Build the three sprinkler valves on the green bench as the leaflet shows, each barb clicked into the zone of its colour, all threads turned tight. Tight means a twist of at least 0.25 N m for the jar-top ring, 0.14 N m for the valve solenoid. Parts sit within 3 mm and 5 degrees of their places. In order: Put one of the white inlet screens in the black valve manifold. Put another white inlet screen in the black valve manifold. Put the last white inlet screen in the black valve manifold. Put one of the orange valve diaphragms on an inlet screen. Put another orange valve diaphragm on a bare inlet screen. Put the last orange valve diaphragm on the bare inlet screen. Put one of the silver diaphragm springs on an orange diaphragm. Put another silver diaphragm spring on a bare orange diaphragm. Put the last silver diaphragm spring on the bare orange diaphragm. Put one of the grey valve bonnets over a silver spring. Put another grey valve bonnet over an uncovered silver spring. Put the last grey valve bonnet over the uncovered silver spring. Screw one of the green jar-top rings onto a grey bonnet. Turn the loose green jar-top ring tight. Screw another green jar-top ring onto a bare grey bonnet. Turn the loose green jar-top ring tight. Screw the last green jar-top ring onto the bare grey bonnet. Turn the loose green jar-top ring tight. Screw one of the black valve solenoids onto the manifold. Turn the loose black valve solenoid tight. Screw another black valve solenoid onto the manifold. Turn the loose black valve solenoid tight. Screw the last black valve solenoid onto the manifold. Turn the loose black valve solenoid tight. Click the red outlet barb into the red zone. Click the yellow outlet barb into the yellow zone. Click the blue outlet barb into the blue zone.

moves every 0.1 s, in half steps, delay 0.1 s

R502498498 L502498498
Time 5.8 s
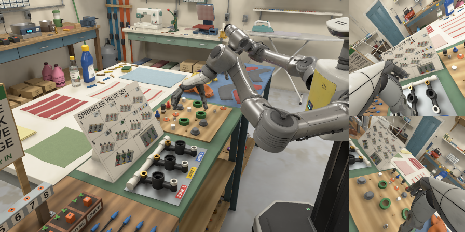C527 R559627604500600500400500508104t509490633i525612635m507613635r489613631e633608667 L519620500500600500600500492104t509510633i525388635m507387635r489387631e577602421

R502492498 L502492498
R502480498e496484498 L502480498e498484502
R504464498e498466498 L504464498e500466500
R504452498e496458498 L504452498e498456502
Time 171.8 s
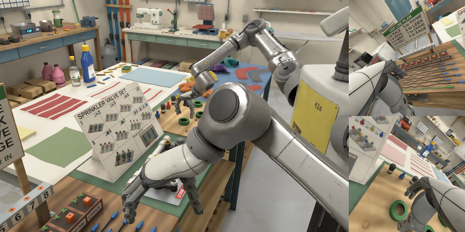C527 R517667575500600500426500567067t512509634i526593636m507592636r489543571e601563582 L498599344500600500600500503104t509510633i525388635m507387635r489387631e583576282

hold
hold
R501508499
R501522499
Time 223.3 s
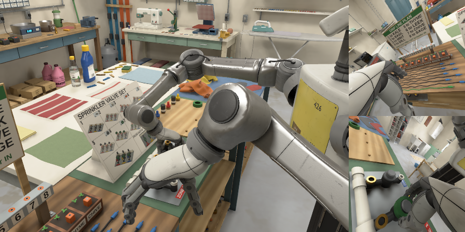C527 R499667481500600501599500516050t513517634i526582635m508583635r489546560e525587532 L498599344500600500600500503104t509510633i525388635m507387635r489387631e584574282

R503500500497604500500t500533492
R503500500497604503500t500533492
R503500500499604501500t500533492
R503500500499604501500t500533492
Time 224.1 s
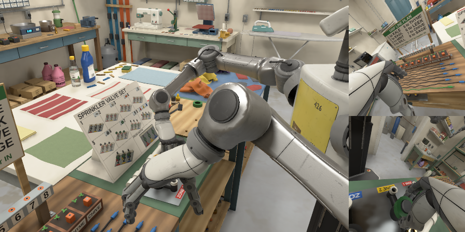C527 R499667481501600501514501401050t513517634i526582635m507583635r489546560e547588562 L498599344500600500600500503104t509510633i525388635m507387635r489387631e584575282

R503500500497540503500t500499500i500499500m500499500
Ri500501500m500501500
hold
R503500503501476501500t500501500i500501500m500501500
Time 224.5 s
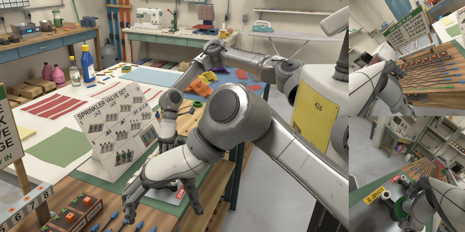C527 R499667481501600500477500403053t513514634i526583636m507584636r489546560e552583566 L498599344500600500600500503104t509510633i525388635m507387635r489387631e583575282

R504500502501432501500t500499500i500501500m500501500
R503500500500402500500t499495500i500505500m500505500
R501500499499394499500t499494500i499507500m500508500r500498505
R501498499501394499500t499497500i499506500m500506500r500497507
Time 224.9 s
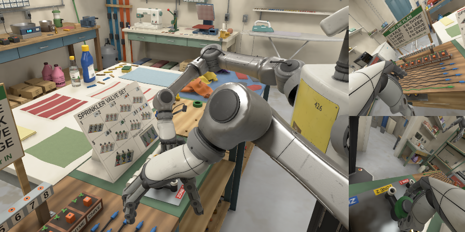C527 R499667481500600500520500402057t512513634i526586636m507586636r489546560e547589562 L498599344500600500600500503104t509510633i525388635m507387635r489387631e583575282

R501496499503394500500i500502500m500502500r500498508
R501496499503394500500t500501500m500499500r500499506
R501496499503394500500t500501500r500500504
R501498499503392500500t500501500e446484416
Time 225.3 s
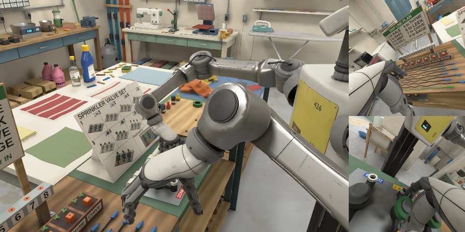C527 R499667481500600499585500447065t512510634i526591636m507592636r489544569e534592547 L498599344500600500600500503104t509510633i525388635m507387635r489387631e583575282

R501498501503392500500 Le491508503
R501496501504394502500r500500501
R501498501504394502500
R500496500504392502500
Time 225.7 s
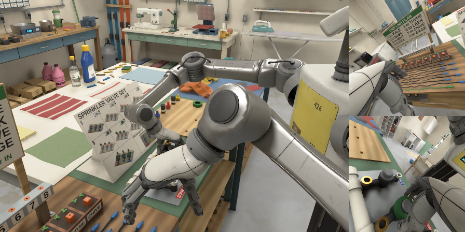C527 R499667481500600498597500525064t512511634i526591636m507591636r489544571e525589532 L498600344500600500600500503104t509510633i525388635m507387635r489387631e583575282

R501498501504392502500e481460457
R501498501501394501500
R501496501501394501500
R500496503501394501500
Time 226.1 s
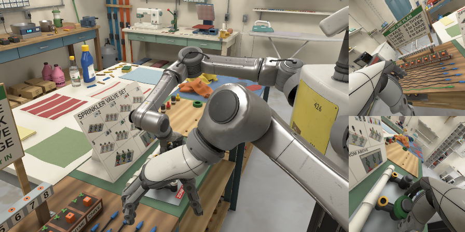C527 R499668481501600499548501588064t512511634i526591636m507591636r489544571e521581525 L498599343500600500600500503104t509510633i525388635m507387635r489387631e583575282

R500496503501394501500
R501498501501394501500
R501498501500394503500
R501496501500394503500e526454539
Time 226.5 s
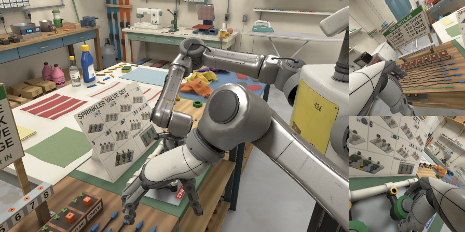C527 R499668481501600500469500595064t512511634i526591636m507591636r489544571e523573527 L498599343500600500600500503104t509510633i525388635m507387635r489387631e583575282

R503496503499394501500
R504496502499394501500t500503500i499497500m500496500
R503496503499394501500t501504500i499495500m500495500
R501498501497394500500t501504500m500495500e555464567
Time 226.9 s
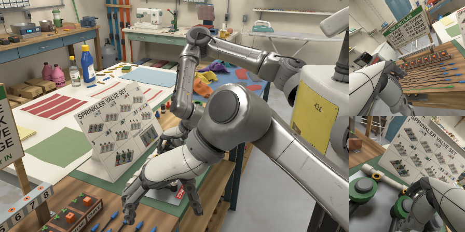C527 R499667481501600501406500533061t512512634i526589636m507589636r489544571e533562542 L498599343500600500600500503104t509510633i525388635m507387635r489387631e583575282

R501498501497394500500t501504500i500495500m500494500
R504496502496418501500t501504500i500495500m500494500
R503494503496460501500t501504500i500495500m500499500
Rt500501500i500499500m500498499
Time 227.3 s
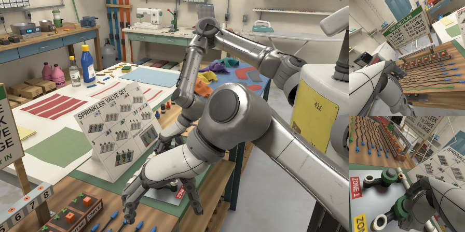C527 R499668481500600501404501470053t513515634i525586636m507585636r489544571e540557549 L498599344500600500600500503104t509510633i525388635m507387635r489387631e583575282

Rt501512499i500494499m500493498r500500498
Rt502524496i499488498m499487497r500500497
Rt503532492i499483497m499483495r500500497
R503498500500508500500t502531492r500500497
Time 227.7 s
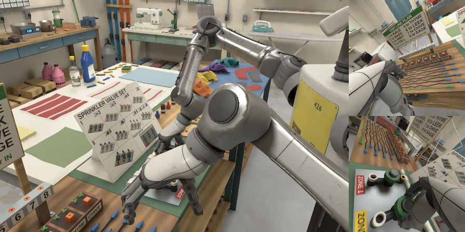C527 R499667481500600500406500466050t513518634i526584636m507584636r489544569e541556550 L498599344500600500600500503104t509510633i525388635m507387635r489387631e583575282

R503498500500546500500t503532492i498482497m500482495r500500497e481518485
R503498500500586500500t502531492r500500497
R501498499500602500500t502531492r500500497e445536442
R503498497501606501500t502532492r500501497
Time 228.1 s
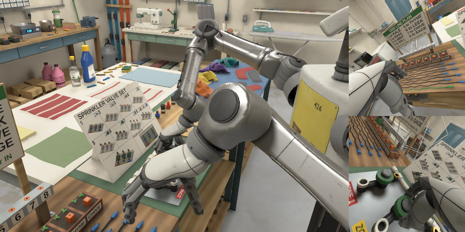C527 R499667481501600499400501499049t513518634i526584636m507583635r489544566e538560547 L498599344500600500600500503104t509510633i525388635m507387635r489387631e583575282

R503498497501608501500t502532492r500501497
R501498499501606499500t502532492r500501497e452538429
R501498499501606499500t502532492
R503498500503608500500t502532492r500501498
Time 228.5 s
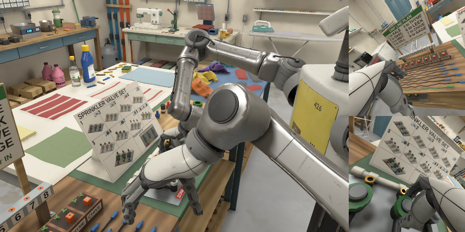C527 R499667481500600499430501572049t513518634i526584636m507583635r489545562e526568533 L498599344500600500600500503104t509510633i525388635m507387635r489387631e583575282

R503498500501606499500t502532492
R501498499500606500500t502532492r500502499
R503498500500608500500t502532492e489536480
R501498501500606500500t502532492e492520483
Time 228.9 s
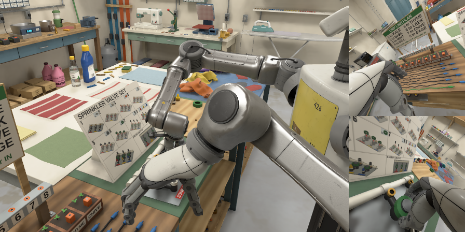C527 R499668481500600500504500600049t513518634i526584636m507583636r489546560e522577525 L498599343500600500600500503104t509510633i525388635m507387635r489387631e583575282

R501498501500606500500t502532492
R501498501500606500500t502532492
R501498501500604500500t502532492e509532524
R501498501499604501500t502532492
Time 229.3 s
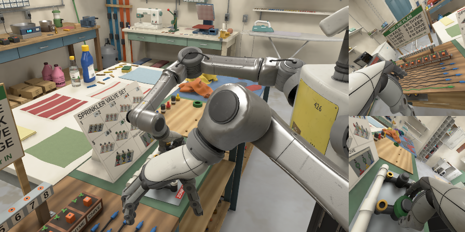C527 R499668481500600501582500557049t513518634i526584636m507583636r489547560e522585527 L498599343500600500600500503104t509510633i525388635m506387635r489387631e583575282

R503498503499606501500t502532492
R503498503497606500500t502532492
R503498503497604500500t502533491
R503498503499604501500t502533491
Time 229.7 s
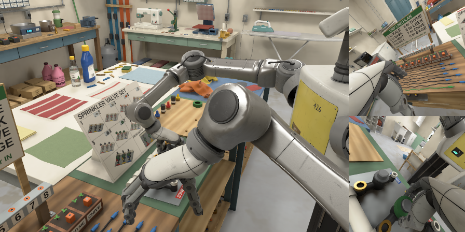C527 R499668481500600501599500489049t513517634i526583636m507583636r489547560e527589536 L498599344500600500600500503104t509510633i525388635m506387635r489387631e583575282

R503498503499606501500t502533491
R503498503499606501500t502533491
R504498502499606501500t502533492
R506498503497606503500t502533492
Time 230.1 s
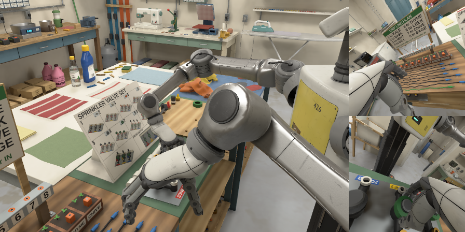C527 R499668481501600502561501421049t513517634i526583636m507583636r489547560e538590553 L498599344500600500600500503104t509510633i525388635m507387635r489387631e583575282

R506498503497606503500t502533492
R504498502497598503500t501525495i499487498m500487497
R504498502497560503500t500509499i500496499m500496499
R506498500500522503500t500499500i500501500m500501500
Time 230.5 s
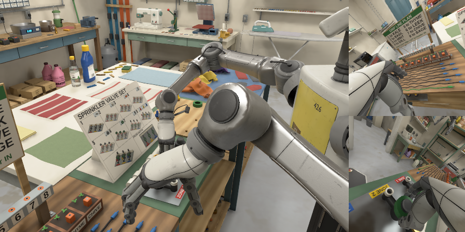C527 R499668481501600500486501401049t513517634i526583636m507583636r489547560e551585565 L498599344500600500600500503104t509510633i525388635m507387635r489387631e583575282

hold
R504498502500490500500t500499500
R504498502500452500500i500501500m500501500
R503498500500412500500t500497500i500502500m500502500
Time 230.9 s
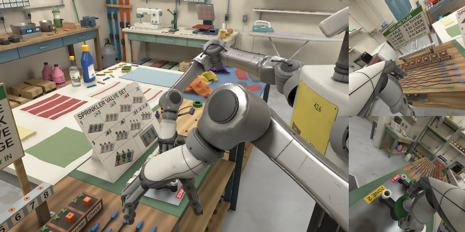C527 R499668481501600500479500402054t513515634i526586636m507585636r489547560e552583566 L498599344500600500600500503104t509510633i525388635m507387635r489387631e583576282

R503500500500396500500t499494500i500506500m500506500r500499503
R501500499500392500500m500507499r500497506
R501498499500392500500t500497500i500503500m500504500r500497507
R501498499503392500500m500500499r500498507
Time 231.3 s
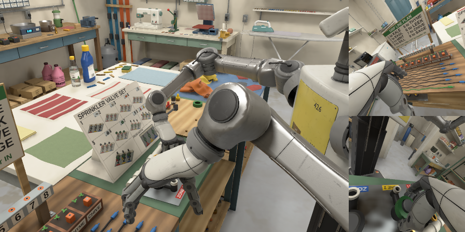C527 R499668481500600499550500413064t512511634i526591636m507591636r489546563e542591557 L498599344500600500600500503104t509510633i525388635m507387635r489387631e583576282

R501498499504392502500t500501500m500498500r500499505e435492413
R501498499503392500500m500499500
R501498499503392500500r500500502
R500498500504392502500
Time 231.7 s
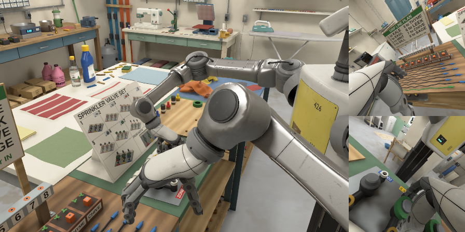C527 R499668481500600498597500477064t512510634i526591636m507591635r489543570e529591540 L498599344500600500600500503104t509510633i525388635m507387635r489387631e583575282

R501498501504390502500
R501498501504390502500
R501498501503392503500
R501496501503392503500e485460464
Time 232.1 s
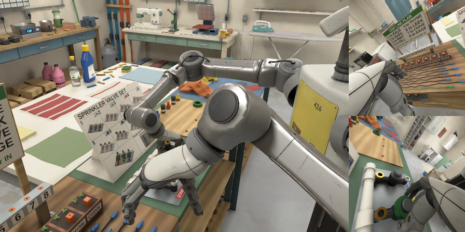C527 R499668481501600499583500556064t512511634i526591636m507591635r489543571e523586528 L498599343500600500600500503104t509510633i525388635m507387635r489387631e583575282

R501498501503392503500
R501498501501392501500
R501498501501392501500
R500498503501390501500
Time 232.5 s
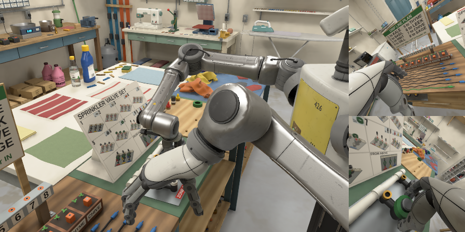C527 R499668481501600499516501599064t512511634i526591636m507591635r489543571e521578524 L498599343500600500600500503104t509510633i525388635m507387635r489387631e583575282

R500496503501392501500e516452523
R501496501500392503500
R504496502499392501500
R503496503499392501500t500501500i500499500m500498500
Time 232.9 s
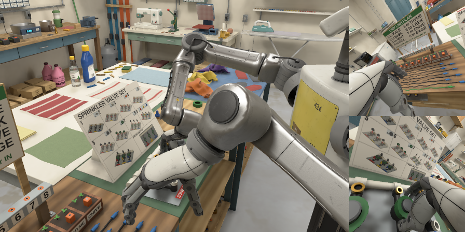C527 R499668481501600500438500578064t512511634i526591636m507591635r489543571e525568530 L498600343500600500600500503104t509510633i525388635m507387635r489387631e583575282

R503498503499392501500t501504500i500496500m500495500e549464566
R503498503499392501500m500495500
R503498500497392500500t501504500i500496500m500495500e554464557
R504496502497400500500t501504500i500495500m500495500
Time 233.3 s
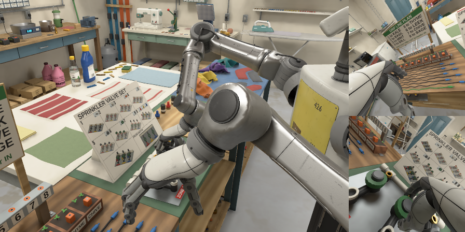C527 R499668481501600501400501497057t513514634i526588636m507587635r489543571e538558546 L498599344500600500600500503104t509510633i525388635m507387635r489387631e583575282

R503494503496438501500t501504500i500495500m500499500
R501496501496478501500t501504500i500498500
Rt500506499i499496499m500496499
Rt501518497i499491498m500490497r500500497
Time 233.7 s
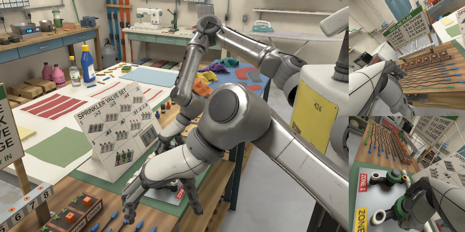C527 R499668481500600501408500460053t513516634i526585636m507585636r489543571e541555549 L498599344500600500600500503104t509510633i525388635m507387635r489387631e583575282

Rt502529494i499485498m500484496
Rt502531493i499484498m500484496r500500497
Rt503532492i498483497m500483495r500500497
R504496499t503532492r500500497
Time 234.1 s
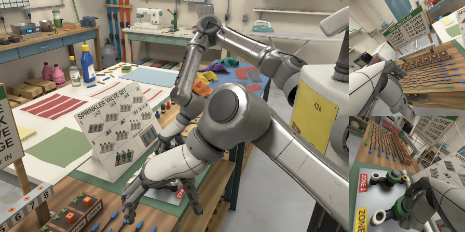C527 R499668481500600500408500460050t513518634i526584636m507583635r489543568e541555549 L498599344500600500600500503104t509510633i525388635m507387635r489387631e583575282

Rt503532492r500500497
Rt503532492r500501497
Rt503532492r500501497
Rt503532492r500501497
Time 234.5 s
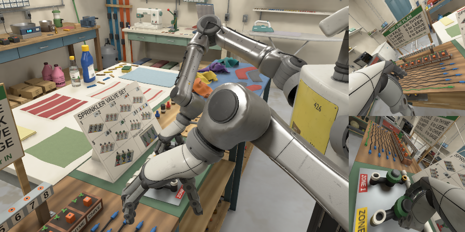C527 R499668481500600500408500460049t513518634i526584636m507583635r489544564e541555549 L498599344500600500600500503104t509510633i525388635m507387635r489387631e583575282

R504498499500524500500t502532492r500501497
R504498499500568500500t502532492e472530479
R504498499500598500500t502532492r500501499
R503498497500608500500t502532492r500502499
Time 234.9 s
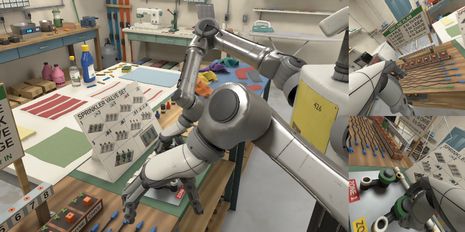C527 R499668481500600500400500492049t513518634i526584636m507584635r489545561e539558548 L498599344500600500600500503104t509510633i525388635m507387635r489387631e583575282

R503498497500608500500t502532492m499483496e441536429
R503498497503608500500t502532492
R503498497503608500500t502532492
R503498500501608499500t502532492
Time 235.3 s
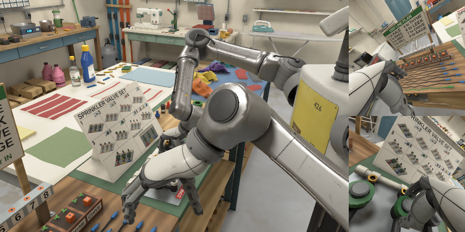C527 R499668481500600499427500568049t513518634i526584636m506583635r489547560e528566535 L498599344500600500600500503104t509510633i525388635m507387635r489387631e583575282

R503498500500608500500t502532492m500483495
R503498500500608500500t502532492e480542464
R503498500501608499500t502532492
R503498500501608499500t502532492e489534480
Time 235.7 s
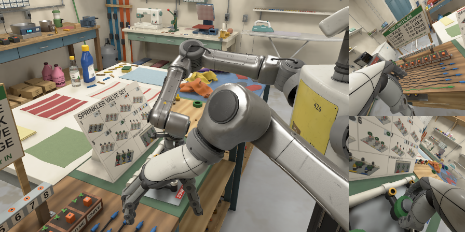C527 R499668481500600500500500600049t513518634i526584636m507583635r489547560e522575526 L498599344500600500600500503104t509510633i525388635m507387635r489387631e583575282

R503498500500608500500t502532492e493522487
R503498500499608501500t502532492
R503498500499606501500t502532492
R503498500499606499500t502532492
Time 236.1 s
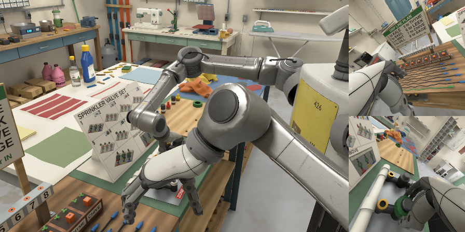C527 R499668481499600500574500567049t513518634i526584636m507583635r489547560e521582524 L498599344500600500600500503104t509510633i525388635m506387635r489387631e583574282

R503498500499606499500t502532492e519528540
R504498502499606501500t502532492
R504498502499606501500t502532492
R504498502499606501500t502532492e542530570
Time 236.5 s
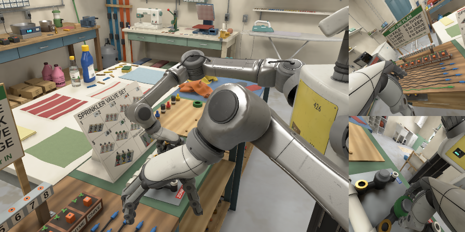C527 R499668481500600501600500492049t513517634i526583635m507583635r489547560e525588534 L498599344500600500600500503104t509510633i525388635m507387635r489387631e583575282

R504498502499606501500t502532492
R504498502497606500500t502532492
R504498502499606501500t502533492m500484496
R504498502499608501500t502533492
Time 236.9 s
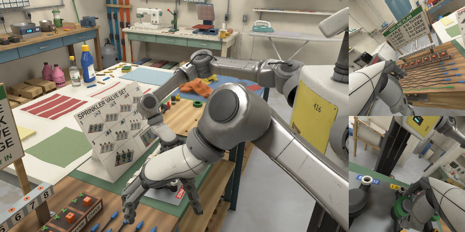C527 R499668481501600501562500421049t513517634i526583635m507583635r489547560e537591551 L498599344500600500600500503104t509510633i525388635m506387635r489387631e583576282

R504498502497606503500t502533492
R504498502497606503500t502533491e554460548 Le491504503
R506498500499582501500t501517497i499492499m500492498
R506498500499540501500t500499500i500499500m500499500
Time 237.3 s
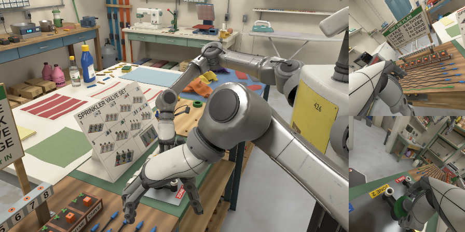C527 R499668481501600500487501401049t513518634i526583635m507583636r489547560e550586564 L498599344500600500600500503104t509510633i525388635m507387635r489387631e583576282

Ri500501500m500501500
hold
R504498502501476501500t500501500i500501500m500501500
R503498500501436501500t500499500i500501500
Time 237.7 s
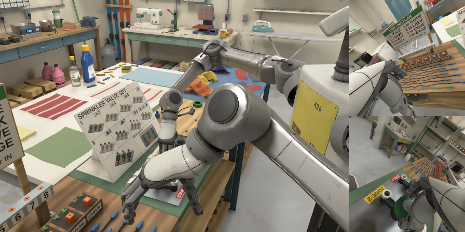C527 R499668481501600500479500402054t513515634i526585636m507585636r489547560e552582566 L498599344500600500600500503104t509510633i525388635m507387635r489387631e583576282

R503500500500408500500t499495500i500504500m500504500r500500501
R501500499500398500500t499493500i499507500m500507500r500498505
R501500499500398500500t499496500i499505500m500507499r500497507
R501498499500400500500t500499500m500502500r500497507
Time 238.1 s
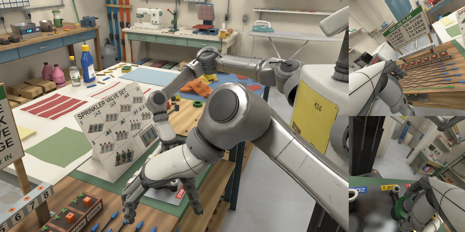C527 R499668481500600499545500411064t512510634i526590636m507591636r489546563e544590559 L498599344500600500600500503104t509510633i525388635m507387635r489387631e583576282

R501498499503400500500t500501500m500499500r500499506
R501498499503398500500i500499500r500499504
R501498499503398500500t500501500r500500503
R501498499504398502500
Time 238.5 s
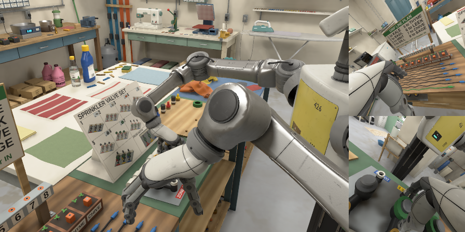C527 R499668481500600498594499467064t512510634i526591636m507591636r489543570e532592544 L498599344500600500600500503104t509510633i525388635m507387635r489387631e583576282

R503498500504398502500
R501498501504398502500e465470434
R501498501504400502500
R501496501504400502500
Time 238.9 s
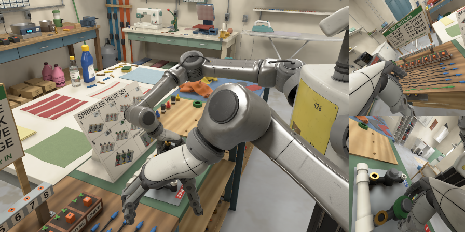C527 R499668481500600499591500542064t512511634i526590636m507591636r489544571e524588531 L498599343500600500600500503104t509510633i525388635m507387635r489387631e583575282

R501498501504398502500
R501498501501398501500
R501498501501398501500
R501498501501400501500
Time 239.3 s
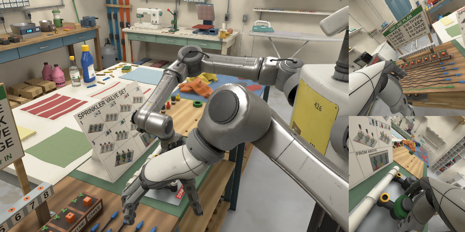C527 R499668480501600499536501593064t512511634i526590636m507591636r489544571e521581524 L498599343500600500600500503104t509510633i525388635m507387635r489387631e583575282

R501498501501400501500
R501496501500400503500
R501496504500400503500e518456527
R503498503500400500500
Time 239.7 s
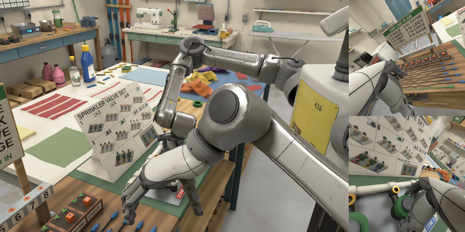C527 R499668480500600500461500592064t512511634i526590636m507591636r489544571e522572526 L498599343500600500600500503104t509510633i525388635m507387635r489387631e583575282

R501498501500400500500
R501498501499400501500
R503498503499398501500t500503500i500497500m500496500e546464564
R503496503499398501500t501504500i500495500m500495500
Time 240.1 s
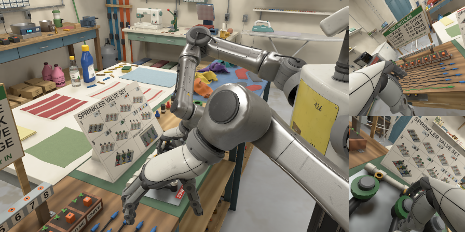C527 R499668480501600501408501538064t512511634i526590636m507591636r489544571e529564536 L498599343500600500600500503104t509510633i525388635m507387635r489387631e583575282

R503496503497400500500t501504500m500495500e552466558
R503498503497400500500t501504500i500495500m500495500
R503496503496424501500t501504500i500495500m500500499
R503496503496464501500t501504500i500499500m500501500
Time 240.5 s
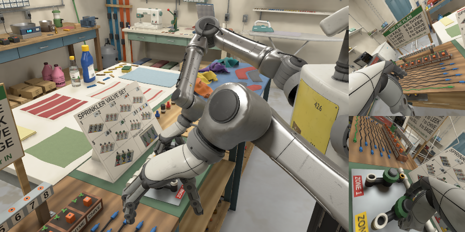C527 R499668481500600502406501466054t513515634i526585636m507586636r489544571e539556547 L498599344500600500600500503104t509510633i525388635m507387635r489387631e583575282

Rt500504500i500497500m500496499
Rt501516497i499491498m500490498r500500498
Rt502528494i499485497m500484496r500500497
R503498500500524500500t502531493i498483497m500484496r500500497e490508493
